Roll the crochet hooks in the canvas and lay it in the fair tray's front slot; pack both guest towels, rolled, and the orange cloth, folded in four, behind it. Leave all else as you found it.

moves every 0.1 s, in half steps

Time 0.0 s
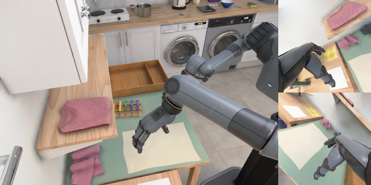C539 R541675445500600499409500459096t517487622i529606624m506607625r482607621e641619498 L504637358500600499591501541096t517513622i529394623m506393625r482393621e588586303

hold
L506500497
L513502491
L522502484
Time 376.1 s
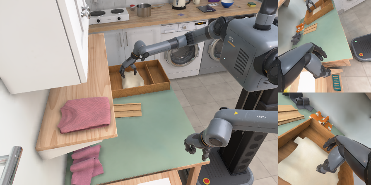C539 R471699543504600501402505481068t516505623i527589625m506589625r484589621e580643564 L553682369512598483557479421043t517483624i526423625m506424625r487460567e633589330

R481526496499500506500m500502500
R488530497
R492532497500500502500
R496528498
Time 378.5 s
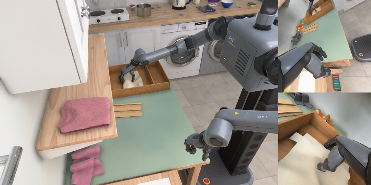C539 R467711542498600499402498482056t518512624i527583625m506586625r484586621e580649559 L553682369512598483557479421043t517483624i526423625m506424625r487460567e633589330

Rt500513499m500495499
R502506502r500498500
Rt500514499i500493499m500494499
hold
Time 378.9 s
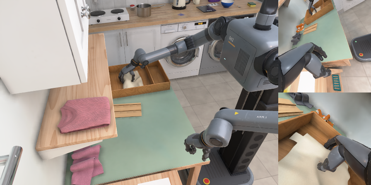C539 R467711542498600499402497482055t518512624i527582625m506585625r484586621e580649559 L553682369512598483557479421043t517483624i526423625m506424625r487460567e633589330

hold
hold
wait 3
R504508502
hold
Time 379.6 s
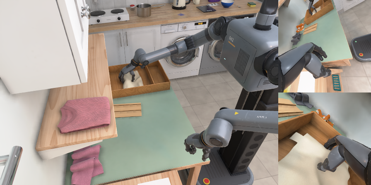C539 R468711542497600499402497482055t517512624i527582625m506585624r484586621e580649559 L553682369512598483557479421043t517483624i526423625m506424625r487460567e633589330

hold
R502506502500500500500
hold
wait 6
R500506500500500496500t501520497i499490499m500492499r500497500
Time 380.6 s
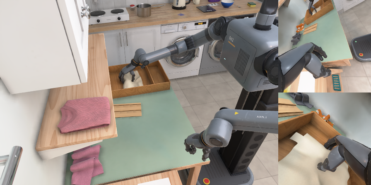C539 R468711542497600500402497482054t517513624i527582625m506585625r484586621e580649559 L553682369512598483557479421043t517483624i526423625m506424625r487460567e633589330

R498506500501500492500t501522497i499489499
R498504500503500488500i499489499
R498504500503500486500t501521496i499489499m500492499r500497500
R494502501502500482500t501518496i499490499m500491499
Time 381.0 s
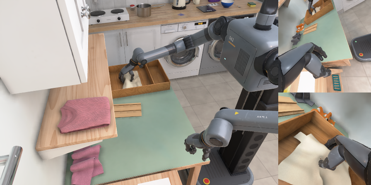C539 R468711542505600501402505482037t518523623i526575624m506580624r484585621e576647558 L553682369512598483557479421043t517483624i526423625m506424625r487460567e633589330

R492500499503498476500t501516496i499490498m500491499r500497500
R494498499505498475500m500492500r500497500
R496496498505500475500t500511498i500494499m500493500r500497500
R496496500504500479500t499506499i500497500
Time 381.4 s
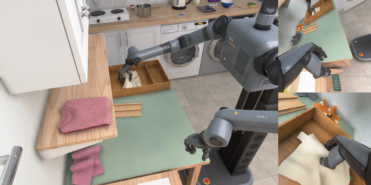C539 R467710542523597504404523482022t519532621i525567623m506574624r484582621e567644554 L553682369512598483557479421043t517483624i526423625m506424625r487460567e633589330

R496498498502500484500t499503500
R498498498503500488500t499496501i500502501m500497500
R498496500501500490500i500503501
Ri500502501m500499500
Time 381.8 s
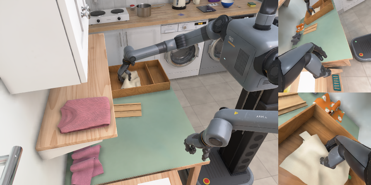C539 R467709542533594506408534482021t517531622i525567624m506570624r484581621e561641549 L553682369512598483557479421043t517483624i526423625m506424625r487460567e633589330

R500498500
Rt500499501
Rt500498501
R500500500
hold
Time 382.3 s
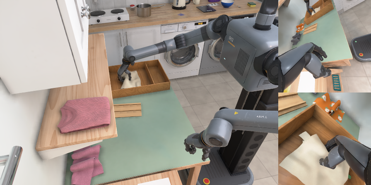C539 R467709542533594506408534482024t517528623i525568624m506570624r484581621e561641549 L553682369512598483557479421043t517483624i526423625m506424625r487460567e633589330

Rt500494500i500504500m500502500r501491500
hold
hold
hold
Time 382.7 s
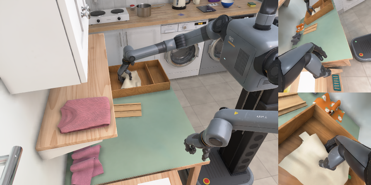C539 R467709542533594506408534482032t517523623i526572624m506571624r485573621e561641549 L553682369512598483557479421043t517483624i526423625m506424625r487460567e633589330

hold
Rt500498500i500502500m500502500r500501500
R500498502500500502500t500496500i500503500m500504500r500503500
R498496502498500504500t500495500i500505500m500505500r500504500
R498496504499500506500i500503500m500503500
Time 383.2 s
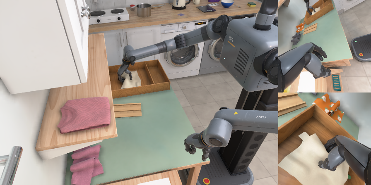C539 R466709542532595505407532482039t517519623i526575624m506575624r485575621e561641550 L553682369512598483557479421043t517483624i526423625m506424625r487460567e633589330

R498496504499500508500t500493500i501507500m500507500r499507500
R496494504499500508500t500497500i500502500m500502500r500503500
R499494506499500510500t500493500i501507500m500507500r499507500
R499496506499500512500t500498500i500502500m500502500r500502500
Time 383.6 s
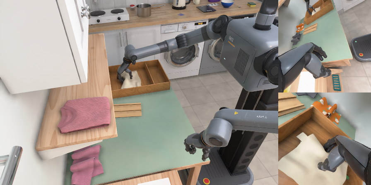C539 R466708543526597505405526482050t517514623i527580624m506580624r484581621e564642552 L553682369512598483557479421043t517483624i526423625m506424625r487460567e633589330

R503498508499500510500t500493500i501507500m500507500r499506500
R505498512497500510500t500498500i500501500m500501500r500501500
R505500514497500512500t500493500i501506500m500506500r499506500
R507502513497500512500t500498500i500501500m500501500r500502500
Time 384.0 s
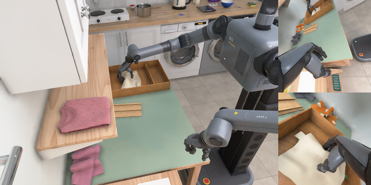C539 R466708546517598503403517481060t517508623i527585625m506585624r484585621e569643556 L553682369512598483557479421043t517483624i526423625m506424625r487460567e633589330

R507502511497500510500t500493500i501506500m500507500r499507500
R507500511499500510500t500498500i500501500m500502500r500501500
R507504509499500512500t500494500i501506500m500506500r499506500
R505506506497500512500t500495500i501505500m500505500r500505500
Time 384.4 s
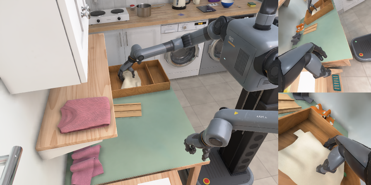C539 R467708548510599502402510481069t517504623i527589625m506590624r484590621e575645559 L553682369512598483557479421043t517483624i526423625m506424625r487460567e633589330

R504506502497500510500
R504508500497500510500i500502500
R502508500497500510500
R502508500499500508500
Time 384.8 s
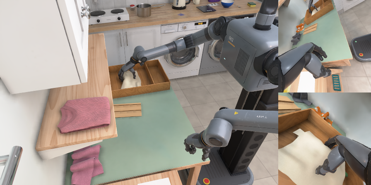C539 R468710548500600500402500481079t517499623i528595625m506595624r483595621e579647560 L553682369512598483557479421043t517483624i526423625m506424625r487460567e633589330

R502506502499500508500
R502504502499500506500
R500502500498500504500
R500504500
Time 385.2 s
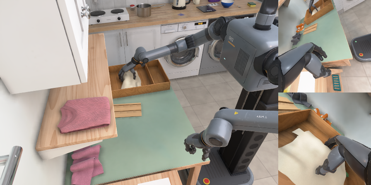C539 R468711548496600499402496481079t517499623i528595625m506595624r483595621e581648560 L553682369512598483557479421043t517483624i526423625m506424625r487460567e633589330

R500502500500500502500
hold
hold
hold
Rt500499500i500501500m500501500r500501500
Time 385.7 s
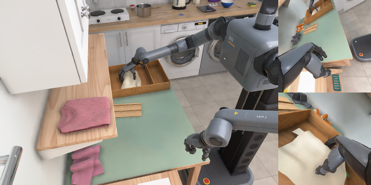C539 R468711548495600499402495481079t517499623i528595625m506595624r483595621e581648560 L553682369512598483557479421043t517483624i526423625m506424625r487460567e633589330

R500500500499500506500t500497500i500503500m500503500r500503500
R500498500497500514500
R502496500498500518500
R504496502496500519500
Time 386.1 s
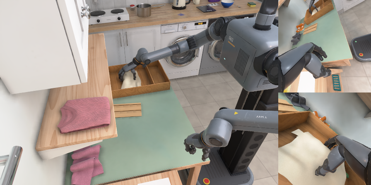C539 R467710548486599498403486481085t517496623i528598625m506598624r483598621e585650561 L553682369512598483557479421043t517483624i526423625m506424625r487460567e633589330

R504498502496500519500
R504498502496500517500
R506502501497500512500
R506506501
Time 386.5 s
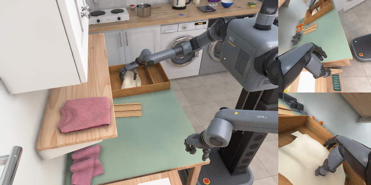C539 R468709548474597495405474482086t517495623i528598625m506598624r483598621e590652561 L553682369512598483557479421043t517483624i526423625m506424625r487460567e633589330

R510506503499500506500t501500501
R515506505499500508500
R519506504499500508500
R521506506497500510500
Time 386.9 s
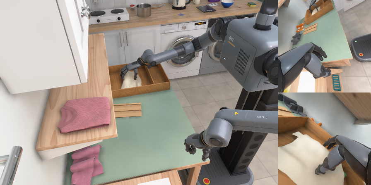C539 R470708548470595495407469482083t517498625i528598625m506598624r483598621e594653562 L553682369512598483557479421043t517483624i526423625m506424625r487460567e633589330

R525504505497500512500t500496499
R529504505497500514500
R529506507497500512500t500495498
R529506507497502508500t500494498
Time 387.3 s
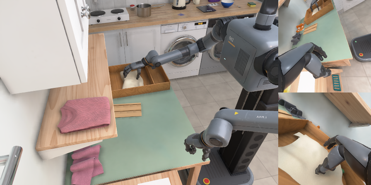C539 R475707549461592493410460483082t517499624i528598625m506598624r483598621e603655562 L553682369512598483557479421043t517483624i526423625m506424625r487460567e633589330

R527508505
R525508505500500502500t500493498
R521508506t500493499
R519508506
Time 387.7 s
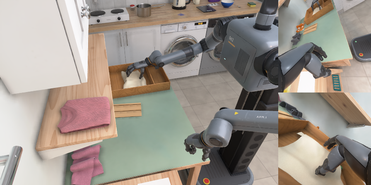C539 R480707550458591492411458483084t517497623i528598625m506598624r483598621e608655562 L553682369512598483557479421043t517483624i526423625m506424625r487460567e633589330

R517506504
R515508505t500494499
R512506503
R508506503
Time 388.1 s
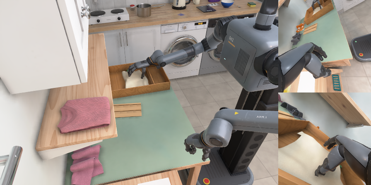C539 R483706551458591492411458483087t517494624i528598625m506598624r483598621e611654563 L553682369512598483557479421043t517483624i526423625m506424625r487460567e633589330

R504506502
Rt500497499
Rt500498499
Rt500499499
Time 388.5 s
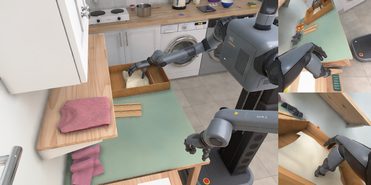C539 R483706551458591492411458483088t517493623i528598625m506598624r483598621e611654563 L553682369512598483557479421043t517483624i526423625m506424625r487460567e633589330

R500500500t500501499
R498500500500500498500t500502500
R496498500500500498500t500503500i500499500m500499500r500498500
R496492500500500496500t500503501r500499500
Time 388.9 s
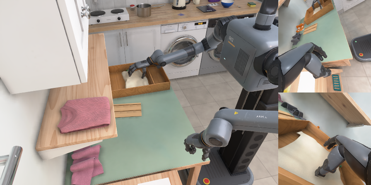C539 R483706551460591492410459483086t517495623i528597625m506598624r483597621e611654563 L553682369512598483557479421043t517483624i526423625m506424625r487460567e633589330

R494484499501500494500t500503501i500498500m500498500r500499500
R490478497501500492500i500498500r500499500
R486478497501500490500t500503500i500498500m500498500r500498500
R481484496503500486500t500505500i500498500
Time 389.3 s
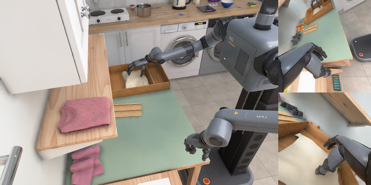C539 R481702551465594493408465483080t517498624i528595625m506596624r483596621e608651565 L553682369512598483557479421043t517483624i526423625m506424625r487460567e633589330

R479490494503500486500t500501500i500498500m500498500
R479496494502500484500t500502500i500498500r500498500
R479500496504500483500t500501500m500498500
R477500496504500483500t500504500i500498500r500498500
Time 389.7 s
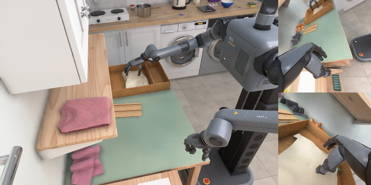C539 R477701550477597496404476482075t517501624i528593625m506594624r483594621e599648567 L553682369512598483557479421043t517483624i526423625m506424625r487460567e633589330

R477502494502500484500t500501500m500498500
R477502494503500486500t500503500i500497500r500498500
R479502494503500486500t500501500i500499500m500498500
R479502494502500484500i500499500r500498500
